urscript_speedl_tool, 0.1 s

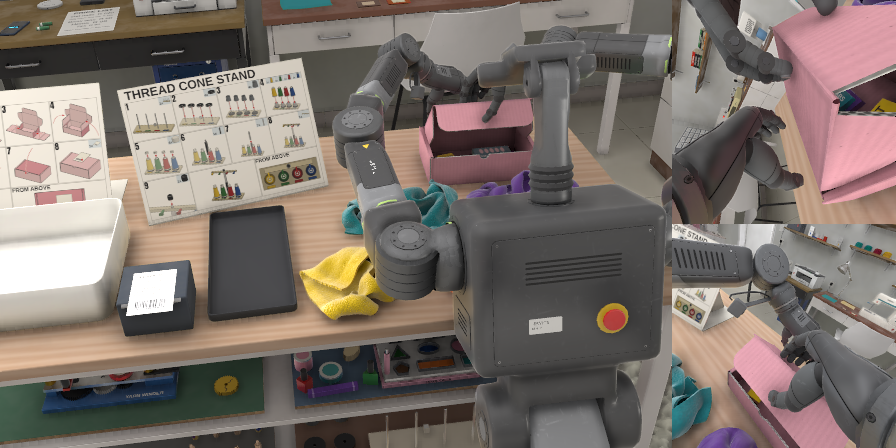R 264 686 1449, -39 92 0, -48 -20 86, 56, tips 14 11 124, 21 82 125, 4 82 126, -12 83 122, -28 84 109. L 232 755 1583, 11 93 36, -99 14 -6, 78, tips 15 -1 124, 21 -93 125, 4 -93 125, -12 -94 122, -28 -95 107. Base. Camera 856, -3 56 83, 100 5 0

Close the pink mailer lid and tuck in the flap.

speedl(in_tool([-0.004, 0.000, 0.000, 0.00, 0.00, 0.00]), a=5) # right
rq_move(110) # right
set_thumb([0.000, 0.000, 0.000]) # right
set_index([0.000, 0.000, 0.000]) # right
set_middle([0.000, 0.000, 0.000]) # right
set_ring([0.000, 0.000, 0.000]) # right
set_little([0.000, 0.000, 0.000]) # right
speedl(in_tool([0.022, 0.015, 0.094, -0.01, 0.12, -0.02]), a=5) # left
rq_move(48) # left
set_thumb([0.000, 0.000, 0.000]) # left
set_index([0.000, 0.000, 0.000]) # left
set_middle([0.000, 0.000, 0.000]) # left
set_ring([0.000, 0.000, 0.000]) # left
set_little([0.000, 0.000, 0.000]) # left
set_base([0.000, 0.000, 0.00])
